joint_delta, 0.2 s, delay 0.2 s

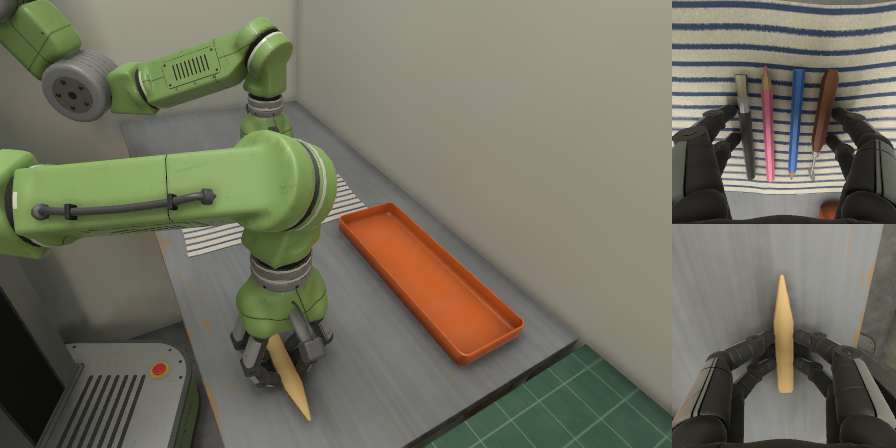R joints 2 -16 63 53 137 123 -69, 491 -211 15, 0 0 -100, -91 -41 0, 19, tips 18 -17 147, 18 18 147, -18 18 147, -18 -17 147. L joints -2 -10 30 90 123 144 -31, 445 184 17, 0 0 -100, 92 40 0, 107, tips 18 61 147, 18 -62 147, -18 -61 147, -18 61 147. Torso joints 716. Base. Camera 506 -495 448, 9 79 -61, 100 -6 7

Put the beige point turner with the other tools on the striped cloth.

R500500497501503496502484t500506497i500490496m500491496r500508497 L500500501500499501499476t500490500i500517500m500519500r500481500 B500500500
